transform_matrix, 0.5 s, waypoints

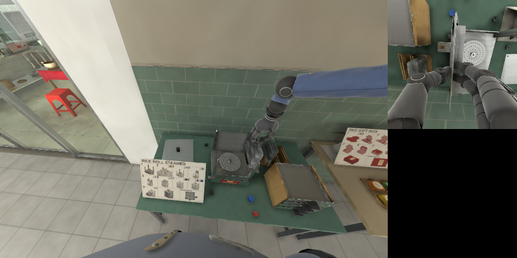R 677 -342 356, -1 0 -100, 1 100 0, 0, tips 0 -10 175, 15 9 177, -15 9 177. Base. Camera 139 -1 978, 70 7 -71, 10 -100 -1
matrix: -1.000 0.008 -0.007 0.677 0.008 1.000 0.001 -0.342 0.007 0.001 -1.000 0.356; gripper: 0.000; thumb: 0.000 -0.010 0.175; index: 0.015 0.009 0.177; middle: -0.015 0.009 0.177
base: 0.000 0.000 0.000

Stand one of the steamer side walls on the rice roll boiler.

matrix: -1.000 -0.005 0.000 0.676 -0.005 1.000 0.005 -0.343 0.000 0.005 -1.000 0.290; thumb: 0.000 0.016 0.160; index: 0.015 -0.012 0.166; middle: -0.015 -0.012 0.166
